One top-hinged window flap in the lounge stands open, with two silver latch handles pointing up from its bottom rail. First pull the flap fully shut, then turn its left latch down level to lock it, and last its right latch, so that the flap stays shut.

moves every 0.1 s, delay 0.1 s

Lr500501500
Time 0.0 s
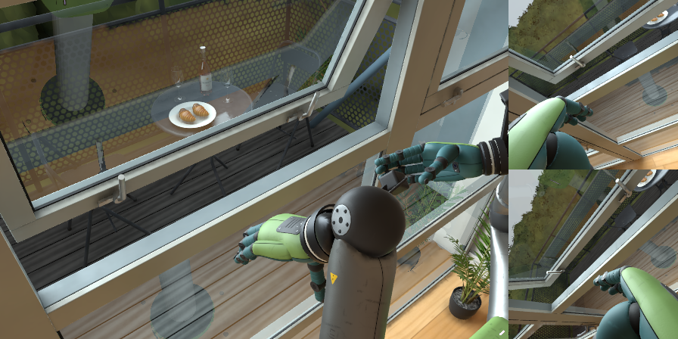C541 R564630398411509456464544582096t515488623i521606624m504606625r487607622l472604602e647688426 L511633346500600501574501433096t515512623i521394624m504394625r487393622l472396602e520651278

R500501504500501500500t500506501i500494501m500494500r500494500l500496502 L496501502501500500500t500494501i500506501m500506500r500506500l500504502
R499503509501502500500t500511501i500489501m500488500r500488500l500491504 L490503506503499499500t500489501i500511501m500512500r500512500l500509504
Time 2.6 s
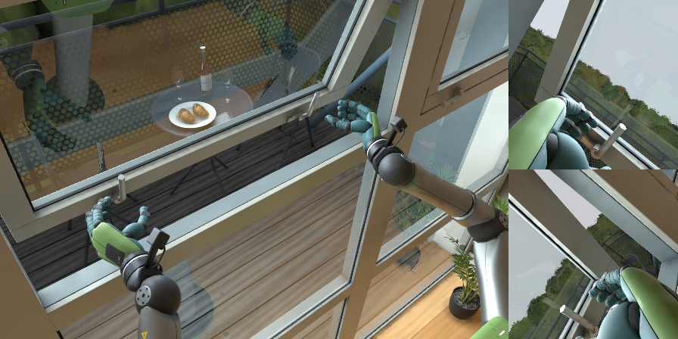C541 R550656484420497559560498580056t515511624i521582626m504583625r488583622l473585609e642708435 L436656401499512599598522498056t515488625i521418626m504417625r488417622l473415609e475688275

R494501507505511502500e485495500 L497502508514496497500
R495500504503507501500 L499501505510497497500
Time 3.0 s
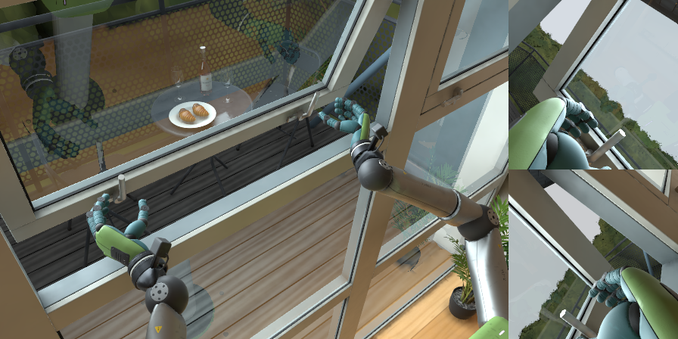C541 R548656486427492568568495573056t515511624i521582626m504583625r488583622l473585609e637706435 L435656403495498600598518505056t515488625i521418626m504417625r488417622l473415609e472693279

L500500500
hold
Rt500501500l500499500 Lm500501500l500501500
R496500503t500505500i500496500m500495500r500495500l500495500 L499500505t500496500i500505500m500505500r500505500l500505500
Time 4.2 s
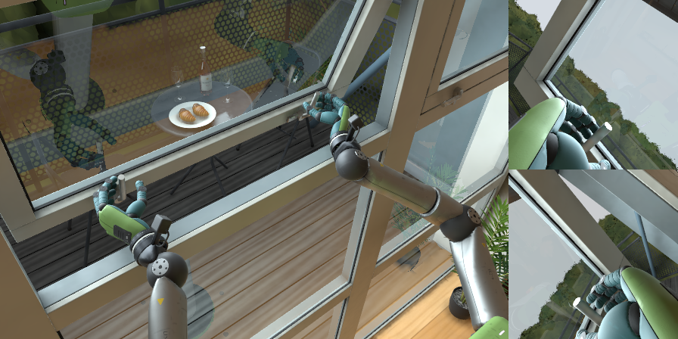C541 R537656496427491568569495572035t515521624i521571626m504571625r488572622l472573609e625706435 L433655416495497600598518506035t515480625i521431626m504429625r488428622l472427609e473694293

Rt500504500i500493500m500495500r500495500l500495500 Lt500495500i500507500m500505500r500505500l500505500
R499500500t499504500i500493499m500495500r500495500l500495500 Lt500495500i500507500m500505500r500505500l500505500
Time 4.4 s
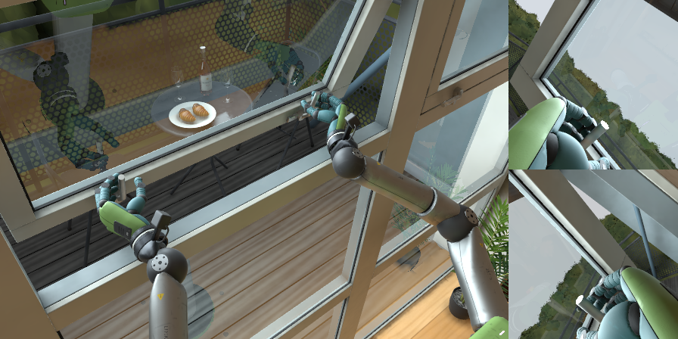C541 R536656497427491568569495572029t516523624i521566626m504568625r488569622l472570609e624706435 L432655418495497600598518505028t515477625i521435626m504432626r488431622l472430609e474694295

Rt499504500i500493499m500495500r500495500l500495500 Lt500494500i500507500m500505500r500505500l500505500
Rt500505500i500494500m500495500r500495500l500495500 Lt500494500i500507500m500506500r500505500l500505500
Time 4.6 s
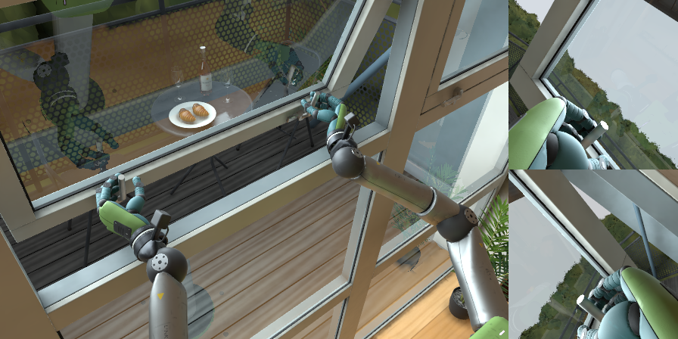C541 R536656497427491568569495572023t515525624i521562626m504565625r488565622l472566609e624706435 L432655418495497600598518505021t515474625i521439626m504436626r488435622l472434609e474694295

Rt500505500i500496500m500495500r500494500l500495500 Lt499494500i500507500m500506500r500505500l500505500
Rt500505500i500495500m500495500r500494500l500495500 Lt499494500i500506500m500506500r500505500l500505500
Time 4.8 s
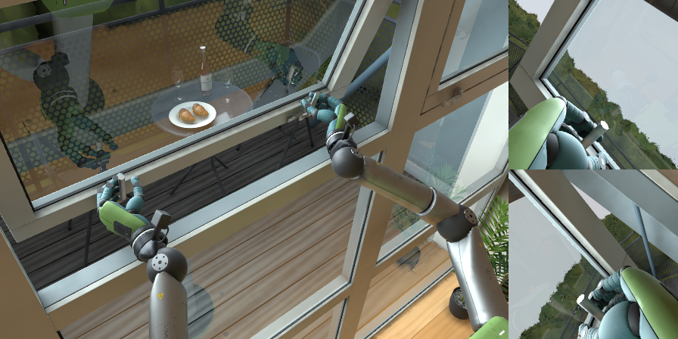C541 R536656497427491568569495572016t515528624i521558625m504562625r488562622l472563609e624706435 L432655418495497600598518505013t516470625i521444626m504439626r488438622l472437609e474694295

Rt500505500i500495500m500495500r500494500l500495500 Lt500494500i500503499m500506500r500505500l500505500
R501500500t500505500i500495500m500495500r500494500l500495500 Lt500494500i500504498m500506500r500505500l500505500
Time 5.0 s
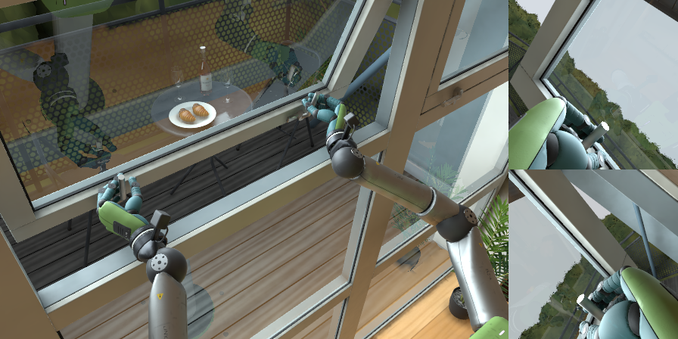C541 R535656497427491568569495572009t515532624i521554626m504558625r488558622l472559609e624706435 L432655418495497600598518506007t515465625i521444627m504444626r488442622l472441609e474694295

Rt500505500m500495500r500500499 Lt500494499i500503498m500505499r500505500l500505500
Rt500505500i500499500m500495500l501501500 Lt500496499i499505498m500501499r500506500l501500500
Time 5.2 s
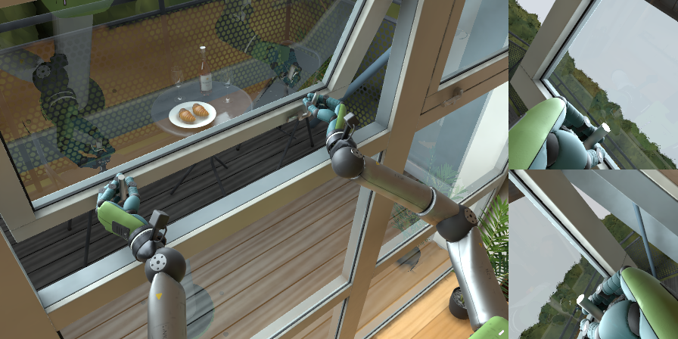C541 R536656497428491568569495572005t515534624i521553626m504555625r487556622l472557609e624706435 L431655418495497600598518506002t515463625i522444627m504447626r488444622l472443609e474694295

Rt500505500i500499499 Lt501492497i499512496m500501499r500502499l501501500
Rt500505500i500499499 Lt502482492i498518493m500504498r501504498l501502499
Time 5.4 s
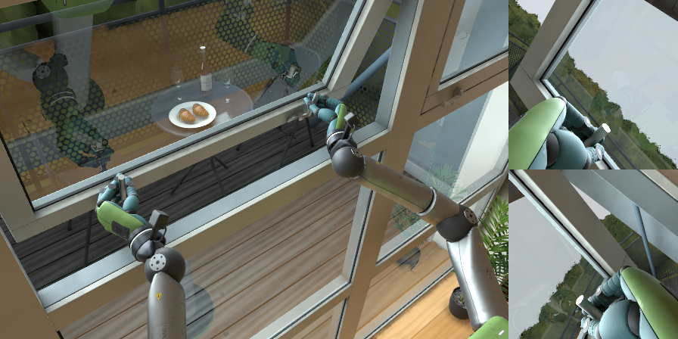C541 R536656497428491568569495572000t515538625i521553626m504552626r487557621l472557609e624706435 L431655418495497600598518506000t515459624i521445627m504449625r487447623l472444609e474694295

R502500497499500500500t500503499i500495499l500499500 L506501498500500500500t504473486i498523490m500507496r501506497
R505500494498500499500t501514494i499490497m500496498r500499500l500499500e506496499 L509502495499500499500t503474487r501505498l500502499
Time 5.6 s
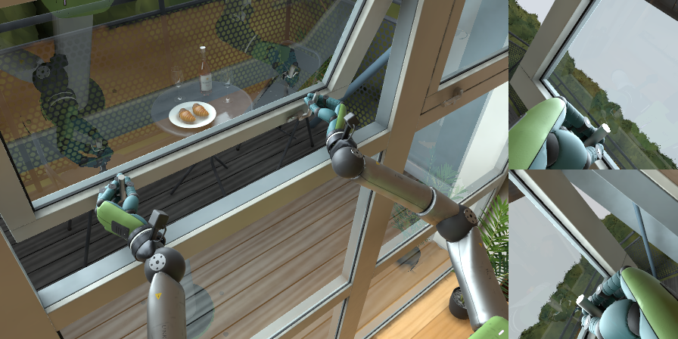C541 R536656497427491568569495572000t515540625i521552626m504551625r487557621l473558609e624706435 L431655418495497600598518506000t515458623i521446627m504450624r487447622l473444609e474694295

R510501487497500498500t503524488i498483493m500494496r500497499e511495499 L514502487497500498500t503475487
R516501478496500497500t503528485i497479490m501493495r501495498l500498499e515497500 L520503478496500496500l500502499
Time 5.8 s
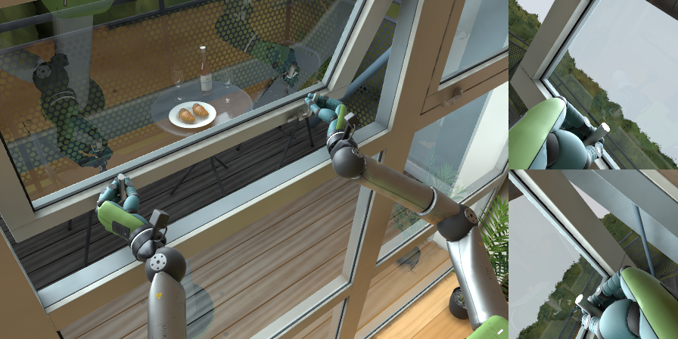C541 R536657497427493568569495573000t516541624i522553627m504550625r487558622l473557609e625705435 L432655418495498600598518506000t516456622i520447626m504452623r488446622l472443609e474693294

R523502470495500496500t503526487m501493496r501494498e519497500 L525503470495500495500
R526501465493500495500i498480491e521495499 L529502465493500494500e502490465
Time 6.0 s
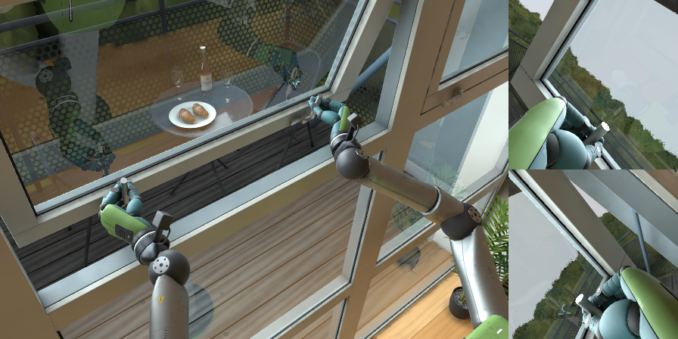C541 R538657493427497569569496573000t516543623i521552626m504549624r487558622l473557609e627704435 L434656414494501600599516505000t516455622i520447626m504452623r488446622l472443609e474692290

R528499463493500495500e520494498 L530500463492500494500e503490465
R529498462493500495500t502526487m500494497e519493497 L531498462493501494500e504492467
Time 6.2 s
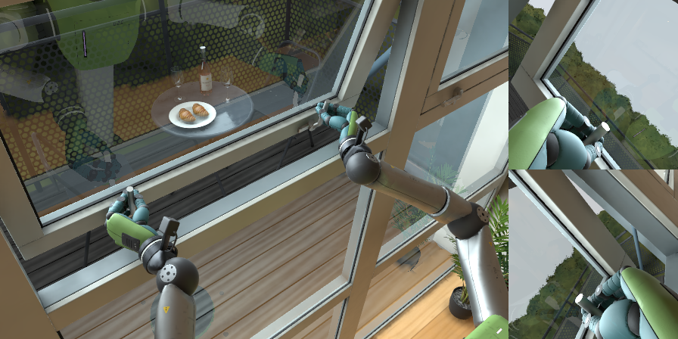C541 R543658487427503569569497573000t516542623i522551626m505549624r488557622l473556609e632703434 L439657408494506600599512505000t516455622i520446626m504452623r488446623l472442609e474690283

R529496462493500494500e516491496 L531496462493501494500e505493469
R529495461492500494500e514490495 L532495462493500494500e506493472
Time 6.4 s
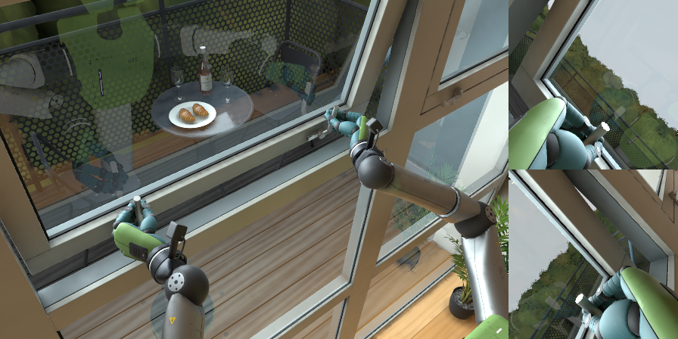C541 R549659479428511568568498573000t516542623i520552626m504549624r488557622l473556608e637701433 L445657400495513599600507504000t515455622i520446626m504452623r488445623l472442609e475688274

R526494465493500496500e511491495 L529494466494500495500e506494476
R521494472496500497500 L524493472496501496500
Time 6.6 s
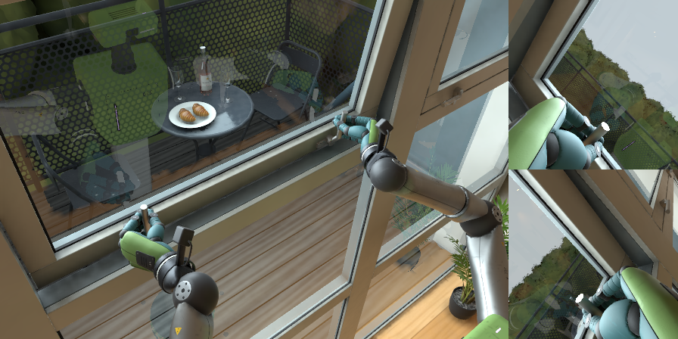C541 R552659474428517567568499573000t516542623i520552626m504549625r488558622l473555608e638700433 L449657395495518598600504504000t516455622i520446627m503451623r488445623l472442609e476687272

R516495478497500498500 L519494479497501497500
R515495480498500499500 L517494481498500498500
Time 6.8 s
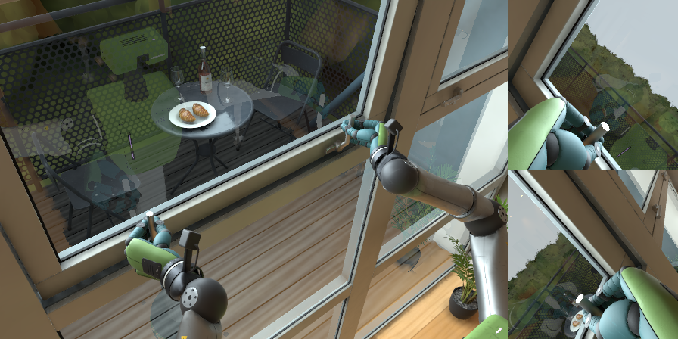C541 R556658470429521567568500573000t516542623i520552626m504549625r488558622l473555608e639699432 L452657391496522598600501503000t515455622i520446627m503451623r488445623l472442609e477686268

R515494481498500499500 L517493481
R514494482498500499500 L516493483499500499500
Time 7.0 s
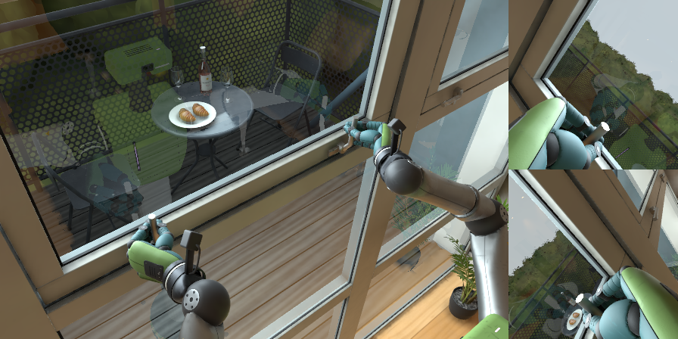C541 R557658468429523566568500573000t516542623i520552626m504549625r488558622l473555608e640698432 L454657389497524597600500503000t516455622i520446627m503451623r488445623l472442609e477686267

R512495484 L515493485499500498500
R512495484499500500500 L515493485
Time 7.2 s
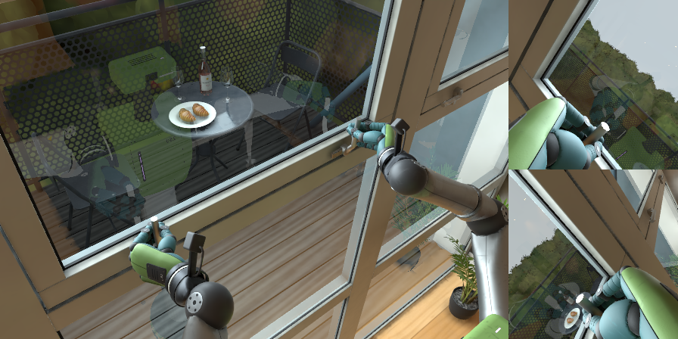C541 R558658466429525566568501573000t516542623i520552626m504549625r488558622l473555608e640697432 L455657387497525597600499503000t516455622i520446627m503451623r488444623l472442609e477685266

R513494483 L515493484500500499500
R513494483499500499500 L515493483499500499500
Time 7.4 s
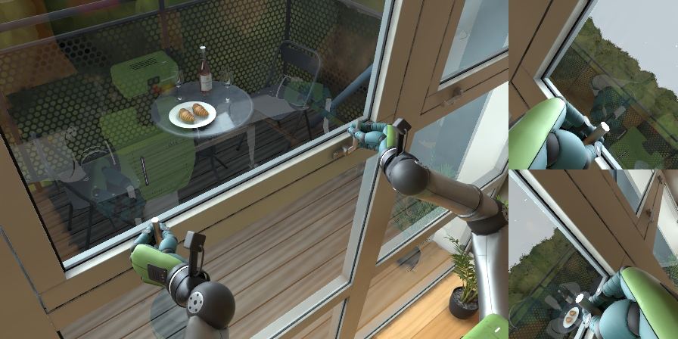C541 R559658466429526566568501573000t516542623i520553626m504549625r488558622l473555608e640697431 L455656387497526597600498503000t516455622i520445627m503451623r488444623l472442609e477685266

R512495485500500500500 L514493486500500500500
R508496490502500502500 L509495491502500501500
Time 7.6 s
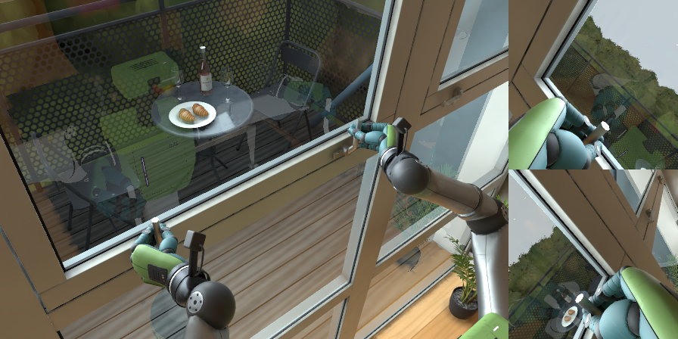C541 R559658466429527565568501573000t516542623i520553626m504550625r488558622l473555608e640697431 L456656387498527596600498503000t516454622i520444627m503450624r488442624l471442609e478685266

R507496492 L508495493503499501500
hold
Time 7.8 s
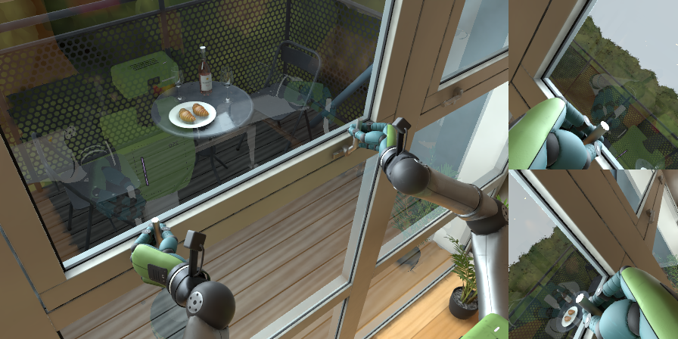C541 R559658466429526565568501573000t516542623i520553626m504549625r488558622l473555608e640697432 L456656387498526596600499503000t516454622i520445627m503450624r488443624l471443609e477686266

hold
R507496491 L505495491503500498500t503479490i499523491m501505498l502501500
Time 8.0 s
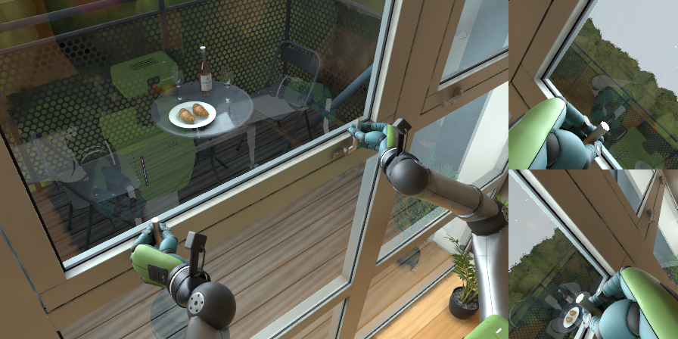C541 R559658466429525566568500573000t516542623i520552626m504549625r488558622l473555608e640698432 L455656387497526597600499504000t516454622i520445627m503450624r488443623l471443609e477686266

L501495490505500496500t502483492i499521492m501504498r500507497
Rt503527486i499480491r500495498 L494496487508500492500t502485493i499520493m501503499e498506490
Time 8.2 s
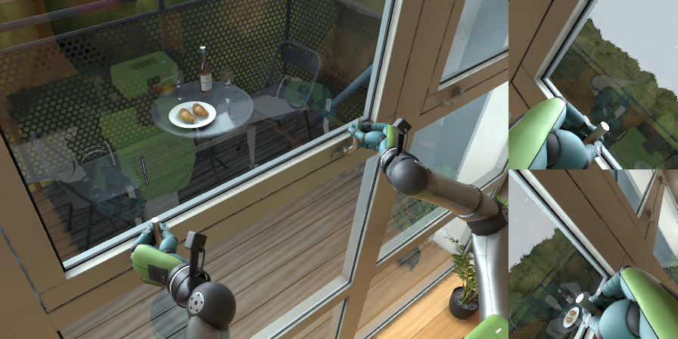C541 R559658466429525566568500573000t516542623i520552626m504549625r488558622l473555608e640698432 L455656387498524597600497503000t516455622i521445627m504451624r488444623l471443609e477686266

L488498483510500489500t501485493i499518493m501501499r500505498
L483501482511499487500t501485494i498515494l501500500
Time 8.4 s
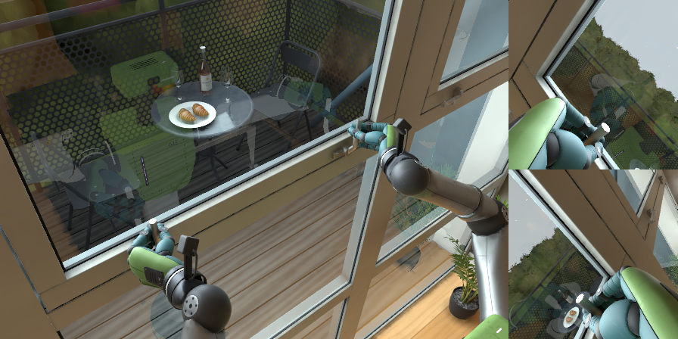C541 R559658466429525566568500573000t516542623i520552626m504549625r487558622l473555608e640698432 L453656385500519598599490502000t516457623i522446627m504452623r487446623l472444609e476688264

L481504482511499486500t500485494i496514495r501502499
L482508482511499486500i496511496
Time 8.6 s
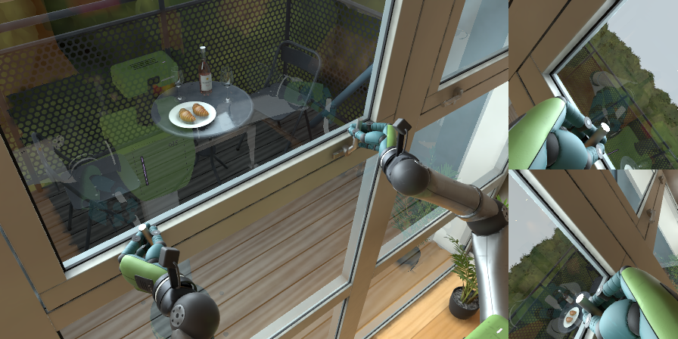C541 R559658466429525566568500573000t516542623i520552626m504549625r487558622l473555608e640698432 L450657384501513599598482502000t517458623i524449626m505452623r487447622l472444609e475690263

L483512483511499486500t500485494
L485516484511499486500i499511496r500502499
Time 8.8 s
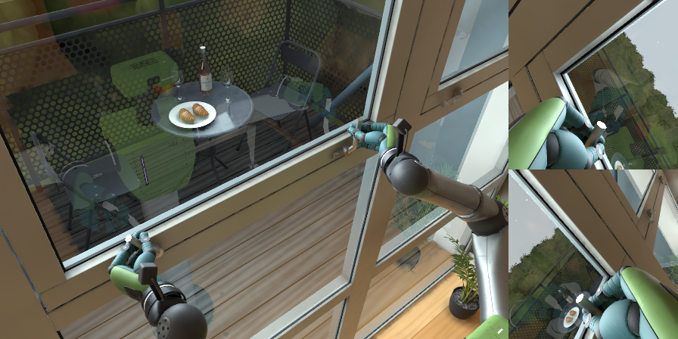C541 R559658466429525566568500573000t516542623i521552626m504549625r487558622l473555608e640698432 L446658381501505600596472500000t517459623i521448626m505452623r488448622l472444609e473694260

L487519485511500486500e496518483
L490520487511500486500t496484494
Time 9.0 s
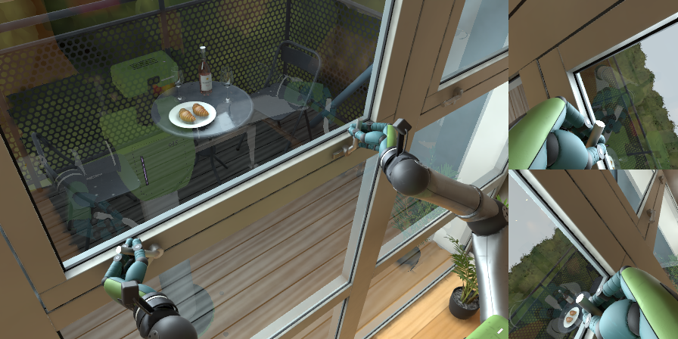C541 R559658466429525566568500573000t516542623i521552626m504549625r487558622l473555608e640698432 L443661379501497600592461498000t519460624i522448626m505452623r488449621l472444609e472698257

L492522489511499486500
L494522491510499488500i499511496
